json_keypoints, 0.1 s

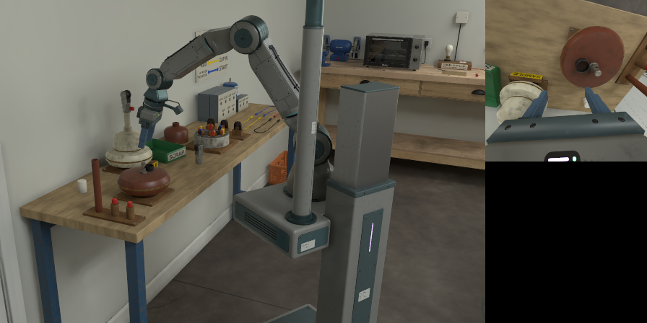R 502 363 169, 17 19 -97, -75 66 0, 73. Base. Camera -1016 1000 667, 78 -53 -33, -56 -83 2
{"arm": {"points": [481.0, 339.5, 284.8, 537.0, 332.0, 169.1, 466.7, 393.2, 168.7]}, "base": [0.0, 0.0, 0.000]}

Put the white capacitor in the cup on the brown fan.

{"arm": {"points": [500.2, 389.2, 269.9, 557.8, 387.3, 154.8, 483.8, 443.9, 154.5]}}
